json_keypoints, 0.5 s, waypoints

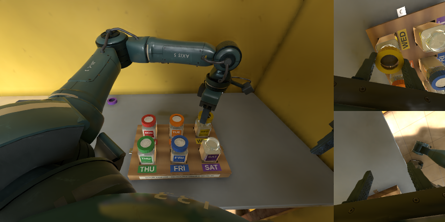R 429 -145 168, 0 -1 -100, -89 -45 0, 70. L 439 158 134, -1 4 -100, -98 -18 0, 51. Base. Head 40 41. Camera 94 54 444, 58 48 -66, 64 -77 0
{"right": {"points": [429.1, -144.3, 287.6, 468.8, -124.4, 167.4, 388.6, -165.3, 167.8]}, "left": {"points": [439.4, 153.4, 254.0, 403.9, 152.0, 134.0, 473.6, 164.9, 134.2]}, "base": [0.0, 0.0, 0.000], "head": [0.698, 0.717]}

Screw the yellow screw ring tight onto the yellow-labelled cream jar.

{"right": {"points": [429.3, -145.2, 286.9, 469.1, -125.7, 166.7, 388.5, -165.9, 167.2]}, "left": {"points": [440.8, 154.7, 254.0, 410.1, 154.3, 134.0, 470.5, 165.3, 134.2]}, "head": [0.695, 0.717]}
